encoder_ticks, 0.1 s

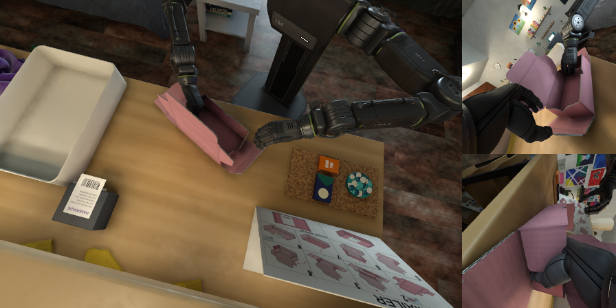R joints 73 46 -82 99 72 -32 -48, 605 -92 16, 68 3 -73, 0 100 4, 0, tips 11 32 104, 18 43 104, 4 43 105, -11 42 102, -24 42 92. L joints 110 66 -108 113 94 -28 -7, 548 182 135, 36 -18 -92, -56 74 -36, 34, tips 12 -16 105, 17 -63 105, 4 -63 105, -11 -63 102, -24 -65 91. Torso joints 543. Base. Camera 815 220 711, -28 -15 -95, -63 77 6
2883,2570,1110,3176,2867,1689,1502,0,11,32,104,18,43,104,4,43,105,-11,42,102,-24,42,92,3298,2797,818,3329,3117,1729,1966,34,12,-16,105,17,-63,105,4,-63,105,-11,-63,102,-24,-65,91,543,0,0,2048

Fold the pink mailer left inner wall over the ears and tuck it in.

2870,2571,1106,3176,2846,1706,1505,0,15,50,97,17,37,101,4,38,103,-10,40,101,-24,40,91,3151,2823,924,3208,3418,1743,1507,34,12,-16,105,17,-63,105,4,-63,105,-11,-62,102,-23,-65,91,542,0,0,2048
